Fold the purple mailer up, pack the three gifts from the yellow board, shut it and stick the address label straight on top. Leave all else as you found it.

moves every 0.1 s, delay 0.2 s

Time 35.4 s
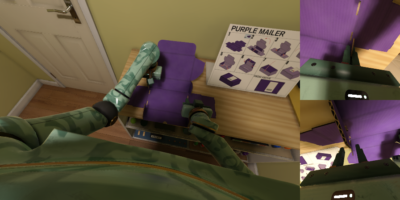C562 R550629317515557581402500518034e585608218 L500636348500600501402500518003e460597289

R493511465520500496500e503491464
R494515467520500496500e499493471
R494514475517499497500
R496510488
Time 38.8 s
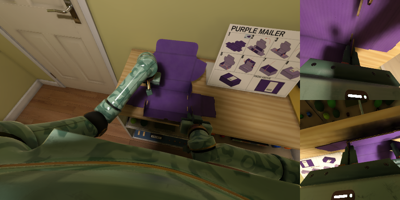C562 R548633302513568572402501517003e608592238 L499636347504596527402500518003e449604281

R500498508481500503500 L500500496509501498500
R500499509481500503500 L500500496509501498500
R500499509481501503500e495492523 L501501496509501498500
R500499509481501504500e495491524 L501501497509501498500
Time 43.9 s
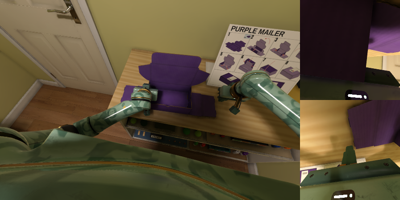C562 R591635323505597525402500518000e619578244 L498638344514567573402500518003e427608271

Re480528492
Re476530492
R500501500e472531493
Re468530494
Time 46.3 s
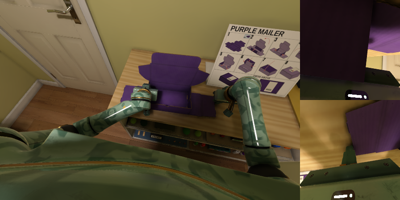C562 R588642323506597525401502516000e586606239 L498638344513567573402500518003e426608271

R489498502
R492496502501499504500
R493493502501499507500
R492490502502499512500
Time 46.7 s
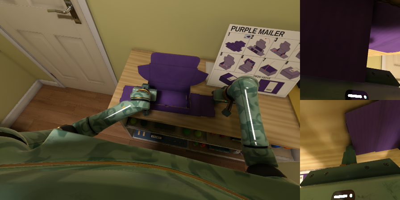C562 R588642323507597525401502517000e585606239 L497638344513567573402499518003e426608271

R491488502503499517500
R489486502504499519500
R486485502504499520500
R481486503503499520500
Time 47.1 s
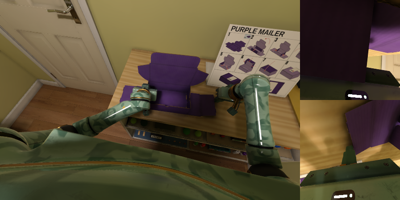C562 R587637324491596528402486517000e586605239 L497638344513567573402499517003e426608271

R477491504502499519500
R475499505502500516500
R478506504502500512500
R483511503e485506499
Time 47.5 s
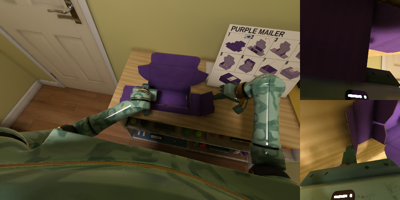C562 R580632325467589531409461515000e587605239 L498638344513567573402500518003e426608271

R488513502
R490515501
R492519501
R492513501499499500500
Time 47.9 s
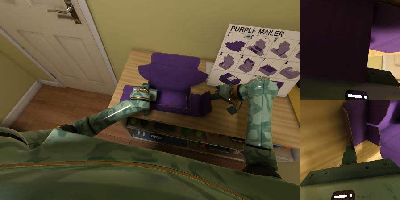C562 R575635326461585534412454514000e583607240 L498638344513567573402500518003e426608271

R494494502500500499500
R492484501500500497500
R489480502500500496500
R486480503502501497500
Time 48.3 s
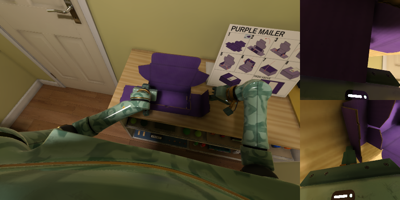C562 R572637326461586533412455515000e581607239 L498638344514567573402500519003e426608271

R484481503505502498500e490504499
R481483503507503496500
R480486503507503494500
R477487504507503492500
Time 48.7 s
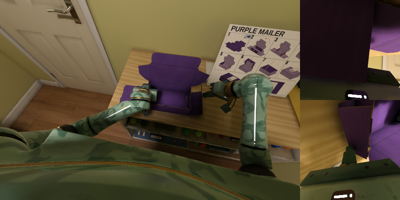C562 R567629326467587537410459515000e580607240 L498638344514567573402500519003e426608271

R478489503507503490540
R485493502508503488540
R494499501508503489540
R495505501508503499532
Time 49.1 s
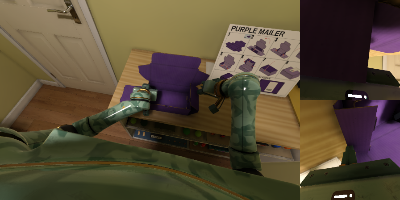C562 R559623328480586548406469515015e574610238 L498638344514567573402500519003e426608271

R491509501508502508510
R487508501509502512500
R486508501508502510483
R483507501508503501500
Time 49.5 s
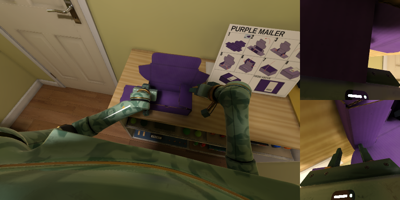C562 R556625328481579559407466515050e572611232 L498638344514567573402500519003e426608271

R484507501507503491497
R489510501506503485500
R496516501504502482490
R501521500502501481500
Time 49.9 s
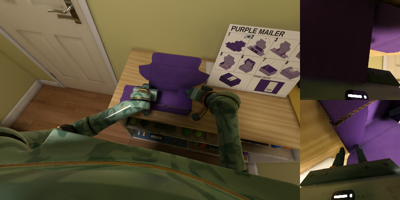C562 R549626329485571569407465515033e567613225 L498638344514567573402500519003e426608271

R500522499499500483490
R502520499497500484488
R502518500497500487495
R503522500497499492500
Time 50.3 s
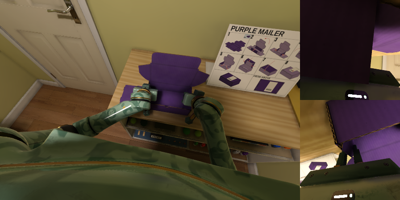C562 R550631329505569572402490517017e563613222 L498638344513567573402500518003e426608271

R504523500
R504518500497500500495
R504514500498500500490
R504509500499499500492
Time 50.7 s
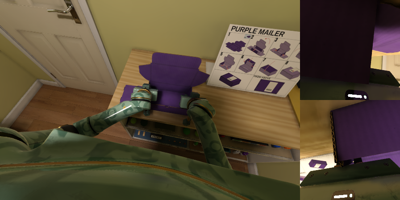C562 R551636329512570571401500517017e563613222 L498638344513567573402500518003e427608271

R503506500500498500493
R503505501500498500493
R503505501500499500493
hold
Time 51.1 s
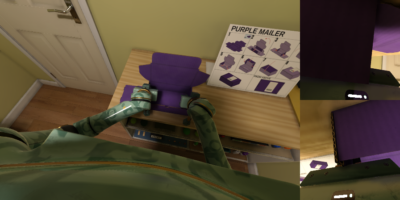C562 R551636328512571569401500517013e562613222 L498638344513567573402500518003e427608271

hold
R502504501
R500501500
R499499500
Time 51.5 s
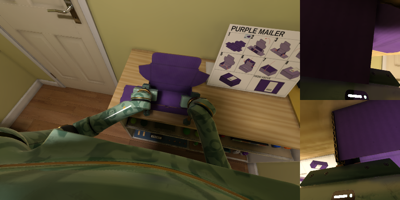C562 R551636328512571569402500517011e562613222 L498638344513567573402500518003e427608271

R499498500
hold
hold
hold
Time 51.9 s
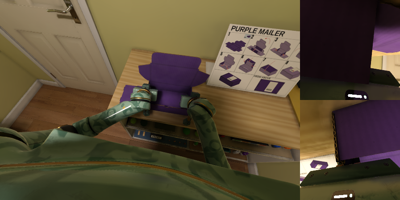C562 R551636328512571569402500517010e561613222 L498638344514566574402500518003e426608271

hold
R500508500501498500507
R501516499
R502517499
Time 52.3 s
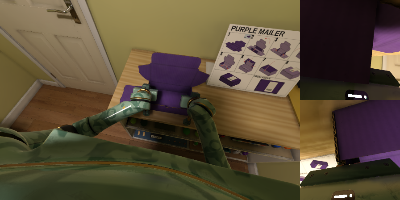C562 R551636328512571569402500517010e561613222 L498638344514566574402500518003e426608271

R502516499501499500507
hold
R501514500502499499510
R501513500502498499503
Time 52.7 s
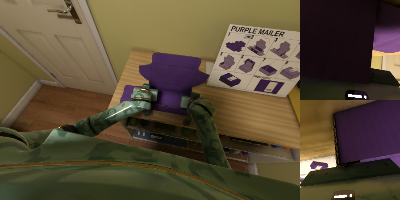C562 R551637328512572568402500517011e562613223 L498638344513566574402500518003e427608271

R501511500504499499497
hold
R503511500504500499500
R503511500504500499497
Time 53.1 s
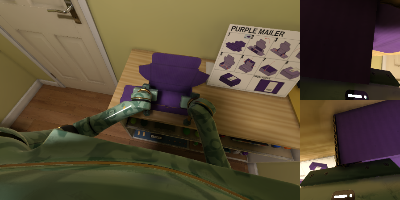C562 R551638328511573567401500516018e562613223 L498638344513566574402500518003e427608271

hold
hold
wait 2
R501505500504500498485
R499499500
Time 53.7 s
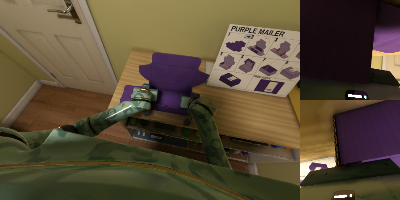C562 R551638328510573567401499516015e562613223 L498638344513566574402500518003e427608271

R498498500
hold
hold
R497499501504499500500
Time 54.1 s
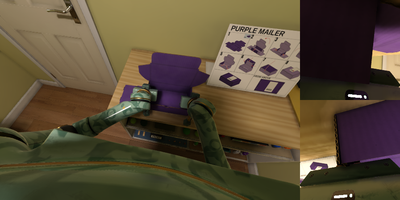C562 R551637328512573567401501517009e560613222 L498638344514566574402500518003e426608271

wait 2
R499508500504499500507
R501516500
R501517499
hold
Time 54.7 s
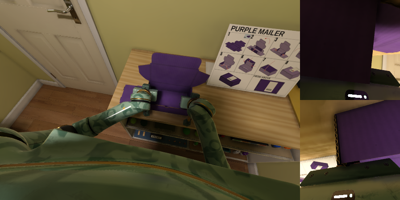C562 R551637328512573567401501517009e561613222 L498638344514565574402500518003e426608271

R500501501500500500500 L500501501500500500500
hold
R500500502502500500507
R501501501502500500507
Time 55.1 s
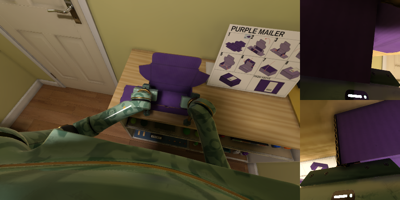C562 R551638327512575565402500517010e560613223 L498638344513567573402500518003e427608271

L501502500
R501504501
R502510501
R502515500
R503516500502500499500
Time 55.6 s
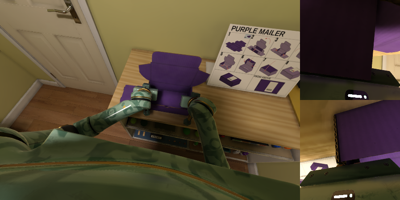C562 R551638327511575565402500518010e560613223 L498638344513567573402500518003e427608271

R503515500502500499510
R503513500503500499504
hold
R503512501504500499500
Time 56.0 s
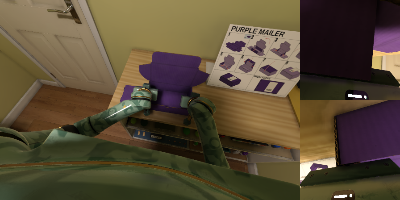C562 R552639328511576564402500517019e560613224 L498638344513568572402500518003e428608271

hold
hold
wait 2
R502508501503500499486 L501501501502500499532
R501504501
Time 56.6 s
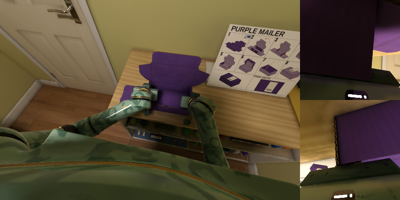C562 R551639328511576564401499517014e560613224 L498638344513568572402500518003e428608271

R501502501503500499500
L499499499501500500500
L497488488
L495474477
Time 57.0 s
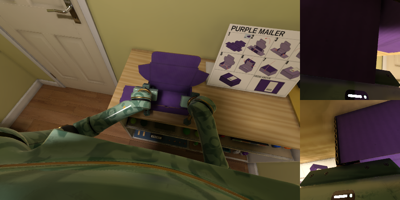C562 R551639327511577563401500517009e559613224 L498638344514567573402500518035e427608271

R501502501503500500500 L493466472e496503482
R501503501 L490468474499500501500
L476478488492499502500
L462489502485499503466
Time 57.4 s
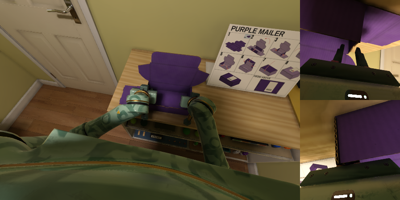C562 R551639327510576564401500516009e559613224 L496627334514567573402500519035e426609265

L454500511482499503500e489497505
L453509515481499504500e488495511
L456517518480499504500e491494515
L460522520480499503500e494493518
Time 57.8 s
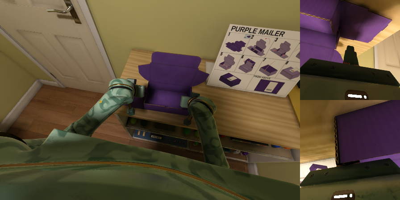C562 R551639327510577563401500516009e559613223 L481624335511581558402501518000e423609263

L463523521481499503500
L468521518484499503500
L478514512489499502500
L488507506494500501500
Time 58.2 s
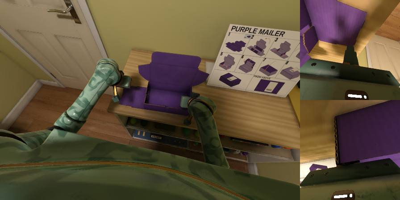C562 R551639327510577563401500516009e559613223 L465632343506594534401501516000e419606270

L496502503
L499501501
hold
hold
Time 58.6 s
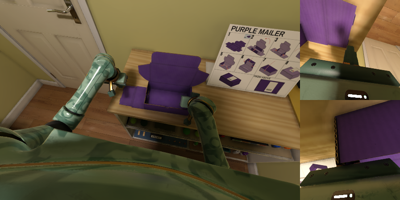C562 R551639327510577564401500516009e559613224 L460635346505596526401501516000e418605274

L498510498
L496518496500501501500
L497518496
L500512498
L501508499
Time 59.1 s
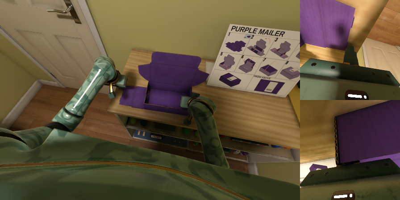C562 R551639327510577563401500516009e559613224 L459639345505596526401500517000e417605272

L502505500
L506504499
L511504498
L514504498
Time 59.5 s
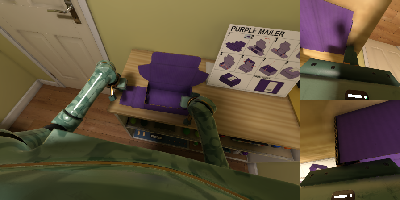C562 R551639328510576564401500516009e559613224 L459642345504596527401500517000e417605272

L515504498499500498500
L514503498
L512501498
L510498498499501495500
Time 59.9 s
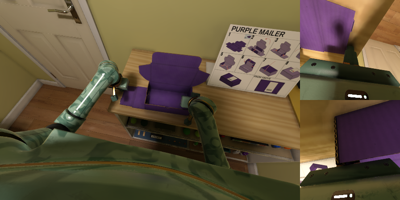C562 R552639327511577563401501517009e560613224 L461642345502596527401497516000e419606272

L509495498499501492500
L508491498498501487500
L509488498497501483500
L512485497497501481500
